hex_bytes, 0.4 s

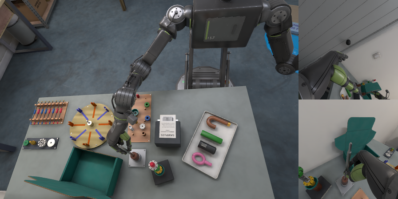R -209 689 134, 25 86 -44, -85 -3 -53, 0, tips 15 36 124, 16 55 126, 6 45 63, -10 42 56, -22 42 51. L 577 591 352, -92 -8 -37, -36 -12 92, 96, tips 15 12 123, 21 -106 124, 4 -106 125, -13 -107 122, -28 -104 102. Base. Camera 878, -15 88 45, 99 17 0

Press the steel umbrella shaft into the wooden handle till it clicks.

7E27F9832800800800FFF8138187FD80C7D67ED8008008008068137F9800800800800800800800800800000800800800800800800800800800800800800800800800800800800
